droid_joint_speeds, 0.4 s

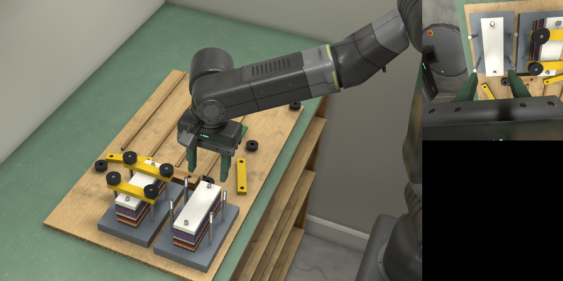R joints -24 23 87 0 70 -69, 490 118 165, 0 0 -100, 100 4 0, 55. Torso joints 412. Base. Camera 153 911 1008, 29 -69 -66, -91 -41 3

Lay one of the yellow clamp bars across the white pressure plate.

[0.50, 0.05, 0.43, 0.00, -0.47, -1.15, 0.69, 0.000, 0.000, 0.000, 0.000]
